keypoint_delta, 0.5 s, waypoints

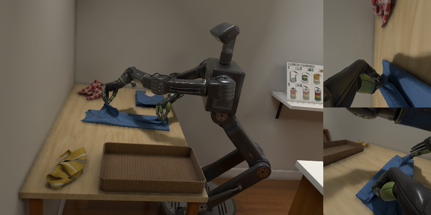R 99 671 1484, 7 85 -52, -93 -13 -33, 0, tips 13 46 122, 22 49 125, 2 49 126, -12 47 122, -28 49 109. L -235 634 1545, -18 76 -63, 94 -7 -34, 0, tips 16 -38 125, 22 -51 126, 4 -48 125, -12 -47 122, -28 -49 109. Base. Camera 722, 5 38 93, 99 -13 0

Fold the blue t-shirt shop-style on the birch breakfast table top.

R503481457496511522497512522t505524487i497483492m503491495r500500500l500500500 L499439424510521526508517521t503465483i497520491m500506496r500500500l500500500
